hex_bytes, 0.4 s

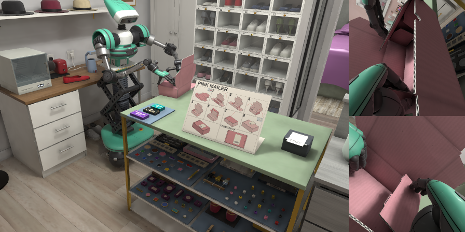R -38 668 1884, 23 97 -9, 90 -25 -35, 96, tips 16 -24 117, 22 116 118, 4 117 119, -13 117 115, -28 112 96. L 85 728 2014, 35 90 -26, 16 22 96, 0, tips 10 -41 122, 17 -53 124, 4 -52 125, -13 -52 122, -29 -53 110. Base. Camera 1594, 1 44 90, 100 -3 0

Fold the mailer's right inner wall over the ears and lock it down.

8937B88ACAB98455FB0008008008007EF80B7F7800800800800800800800800800800800800800800800FFF800800800800800800800800800800800800800800800800800800
